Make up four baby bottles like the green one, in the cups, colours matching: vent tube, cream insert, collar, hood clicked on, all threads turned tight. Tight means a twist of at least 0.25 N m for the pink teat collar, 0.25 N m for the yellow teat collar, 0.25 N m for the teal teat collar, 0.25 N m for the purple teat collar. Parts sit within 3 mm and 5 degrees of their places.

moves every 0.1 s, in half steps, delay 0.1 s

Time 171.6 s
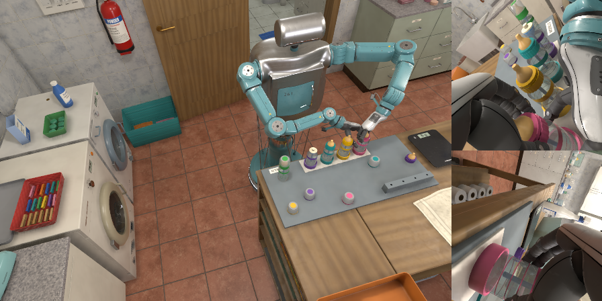C550 R649781484534547419592501539044t515517624i521576625m504575625e541753494 L649767483500600500587500549037t517479624i523429625m504426625e701706553

L499502498501600502500
L499502498501602502500
L499502498500602500500e454504416
L498500499502574499500t494455480m501514495
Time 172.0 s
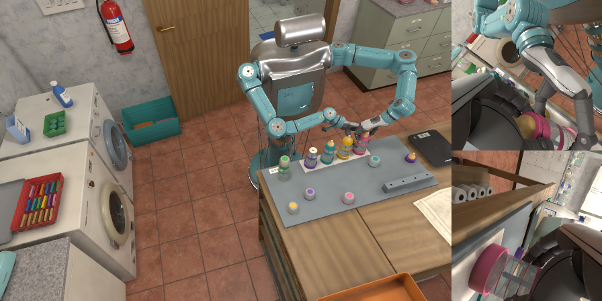C550 R649781484534547418592501539044t515517624i521576625m504575626e541752494 L649767482500600500598500479035t526478624i521428625m504429624e694709537

L498500501502536499500
L501500502t487456480i500532488m502512496
hold
Lt485456480
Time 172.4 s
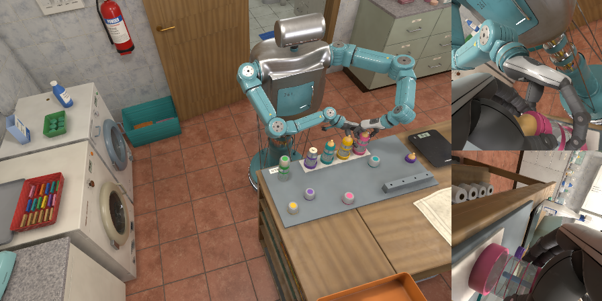C550 R649780484533547418593502538044t516517624i520577626m504576626e542752494 L649767483500600500590500457032t527477624i527431625m503429625e691708534

L499500498500516500500i493527489m502515495
L499502498500532500500
L498502499500530500500
Lt491458481m501517494
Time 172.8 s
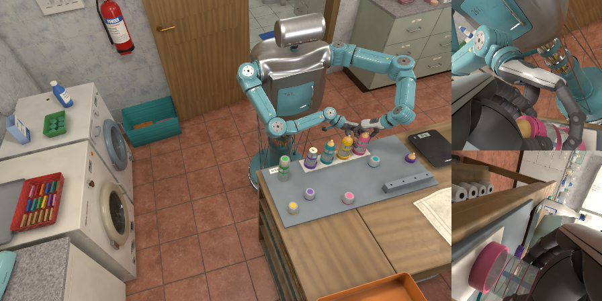C550 R648780483533547418592501538044t517517624i520577625m504575626e541752494 L649767483500600500583500444031t522476624i520432624m504427625e690709531

L496504495501506502500
Lt489459481
hold
Rt501544484i500469491m501484495 Lt493461483i501524491m501515494
